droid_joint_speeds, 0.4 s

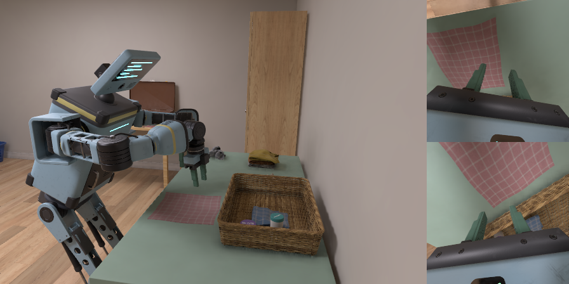R joints 116 32 -85 91 -91 87 -102, 559 -132 171, 10 10 -99, 32 94 13, 48. L joints 105 34 -75 117 86 -97 61, 432 103 153, 4 -10 -99, 33 94 -8, 48. Torso joints 423. Base. Camera 827 -1233 622, -19 95 -25, 98 20 1

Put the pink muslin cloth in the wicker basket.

[-0.06, -0.36, -0.11, -0.31, -0.18, -0.10, -0.31, 0.57, -0.05, -0.40, -0.20, 0.00, -0.10, 0.01, 0.77, 0.57, -0.002, 0.000, 0.000, 0.000]
